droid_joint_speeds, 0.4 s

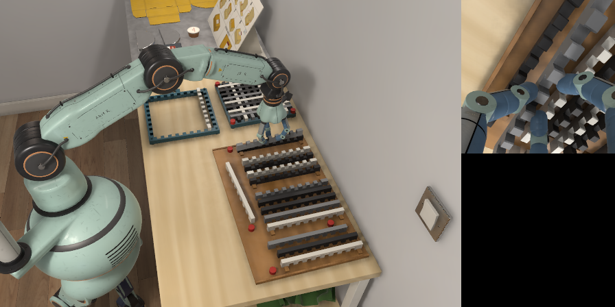R joints 125 65 52 6 67 92, -407 -558 73, 0 0 -100, -78 63 0, 27, tips 0 -9 147, 23 15 146, -24 15 146. Torso joints 291. Base. Camera -852 399 1073, 37 -59 -72, -85 -53 0

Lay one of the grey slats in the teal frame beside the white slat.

[-0.20, -0.32, 0.53, 0.03, -0.25, -0.54, 0.91, 0.000, 0.000, 0.000, 0.000, 0.000, 0.000, 0.000, 0.000, 0.000, 0.000, 0.000, 0.000, 0.000]
